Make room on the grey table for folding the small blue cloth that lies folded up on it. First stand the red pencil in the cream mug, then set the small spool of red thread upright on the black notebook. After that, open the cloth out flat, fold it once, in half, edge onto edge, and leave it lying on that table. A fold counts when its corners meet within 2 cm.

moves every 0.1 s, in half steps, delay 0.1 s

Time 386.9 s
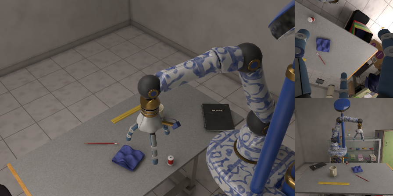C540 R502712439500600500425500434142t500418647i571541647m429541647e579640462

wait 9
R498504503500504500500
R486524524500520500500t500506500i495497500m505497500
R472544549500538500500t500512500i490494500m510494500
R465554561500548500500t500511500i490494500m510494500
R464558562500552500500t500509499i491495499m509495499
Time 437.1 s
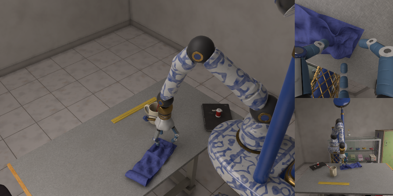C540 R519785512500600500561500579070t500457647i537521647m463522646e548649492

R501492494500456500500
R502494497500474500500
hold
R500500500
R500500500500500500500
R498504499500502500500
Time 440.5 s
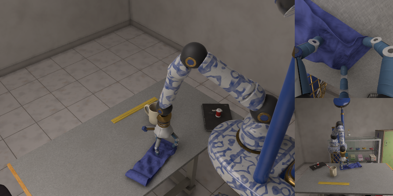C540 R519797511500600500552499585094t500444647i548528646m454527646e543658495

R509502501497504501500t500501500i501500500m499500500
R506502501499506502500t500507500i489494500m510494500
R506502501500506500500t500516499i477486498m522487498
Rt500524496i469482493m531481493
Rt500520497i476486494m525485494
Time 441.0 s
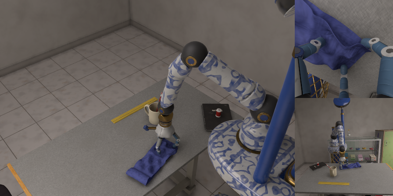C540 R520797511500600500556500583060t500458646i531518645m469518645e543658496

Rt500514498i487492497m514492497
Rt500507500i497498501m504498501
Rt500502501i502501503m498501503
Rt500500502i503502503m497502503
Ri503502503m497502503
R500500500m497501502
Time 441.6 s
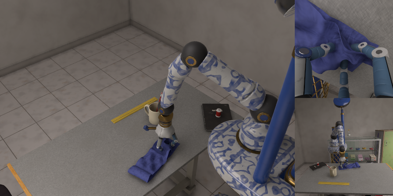C540 R520797511500600500556500583036t500472645i522513646m479512645e543658496

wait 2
R500496500t500499501i501501501m499501501
R500492500t500493501i506504501m493504502
R500492500t500485501i515508501m484509502
R500492500t500481501i519511501m480512501
R500494500t500485500i516509500m483510500
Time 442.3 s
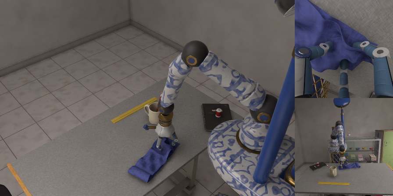C540 R520795511500600500556500583056t500462647i531518647m470517647e544656496

R500494500
R500494500
hold
R500494500
R500492500
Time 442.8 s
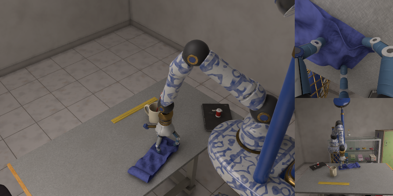C540 R520794511500600500556500583084t500450646i543525647m457525647e545655495

R502488501
R502486501
R500478500
R500470500
R501466498
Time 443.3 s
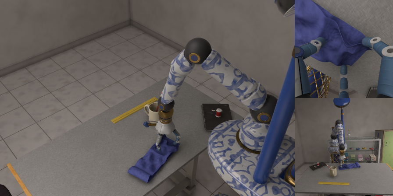C540 R520789512500600500556500583084t500450646i543525647m457525647e547651494

R500466500
R500472500
R500480500
hold
hold
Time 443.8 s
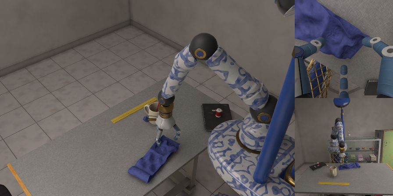C540 R520782511500600500556500583084t500450646i544525647m457525647e551646491

hold
R500474500
R500446500
R500432500
R502428501
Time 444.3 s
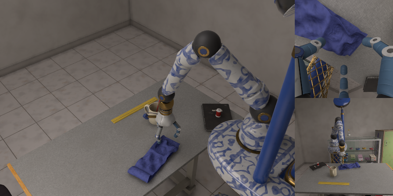C540 R520772511500600500556500583084t500450646i543525647m457525647e556640488

R502432501
R500446500
R500470500
hold
R500500500
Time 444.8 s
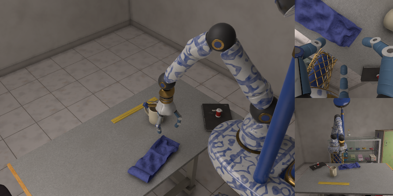C540 R520761511500600500556500583084t500450646i544525647m457525647e563634485

hold
hold
hold
hold
hold
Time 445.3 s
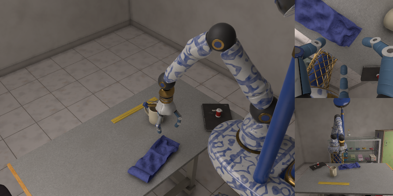C540 R520761511500600500556500583084t500450646i544525647m457525647e563634485

hold
hold
hold
hold
hold
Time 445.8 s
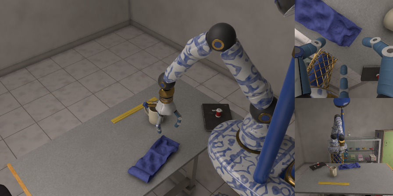C540 R520761511500600500556500583084t500450646i544525647m457525647e563634485

done
